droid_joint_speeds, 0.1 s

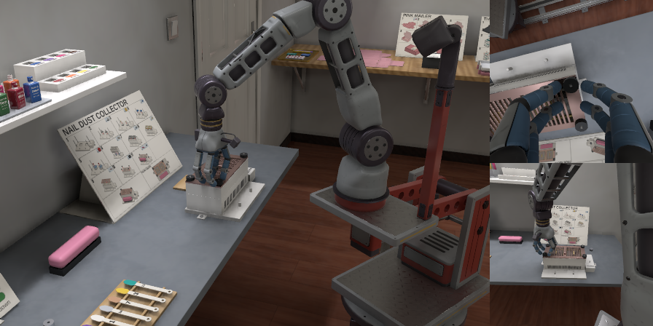R joints 20 16 112 0 52 -42, 764 -164 900, 0 0 -100, 93 37 0, 29, tips 18 -22 147, 18 22 147, -18 22 146, -18 -22 146. Torso joints 276. Base. Camera 1489 954 1530, -55 -73 -40, -80 60 0

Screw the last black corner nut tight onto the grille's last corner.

[-0.09, 0.01, -0.03, 0.01, 0.01, -2.17, 0.77, 0.000, 0.000, 0.000, 0.000, 0.000, 0.000, 0.000, 0.000, 0.000, 0.000, 0.000, 0.000, 0.000, 0.000, 0.000, 0.00]
